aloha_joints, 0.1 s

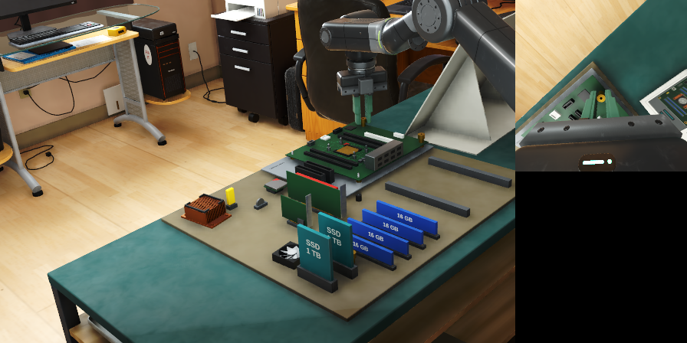R joints 13 72 26 0 81 22, 771 -235 48, 0 0 -100, -58 -81 0, 15. Torso joints 475. Base. Camera -230 970 670, 69 -58 -43, -68 -73 -10
[0.233, 1.257, 0.460, 0.001, 1.419, 0.391, 0.13, 0.475, 0.000, 0.000, 0.000]

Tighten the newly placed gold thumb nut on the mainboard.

[0.232, 1.256, 0.463, 0.001, 1.419, 0.837, 0.00, 0.475, 0.000, 0.000, 0.000]
